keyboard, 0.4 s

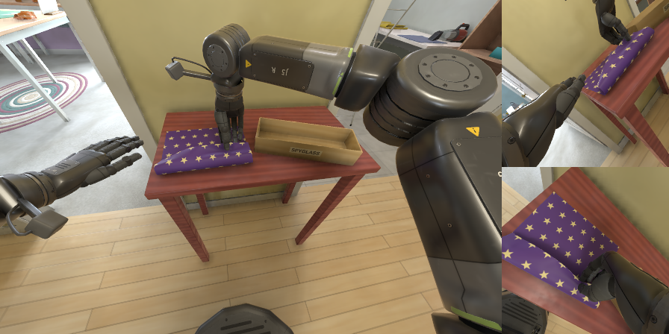R -52 313 356, 9 87 -48, -18 48 86, 4, tips 15 39 124, 21 52 123, 4 65 125, -13 65 122, -27 67 109. L -293 346 247, 10 92 37, -24 38 -89, 29, tips 55 -104 74, 26 -143 97, 5 -153 102, -17 -145 97, -40 -123 85. Base. Head -10 32. Camera 367, 4 75 66, 100 -5 0

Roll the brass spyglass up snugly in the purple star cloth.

R> x4 L> d77 f12 w9 i2 q11 x1
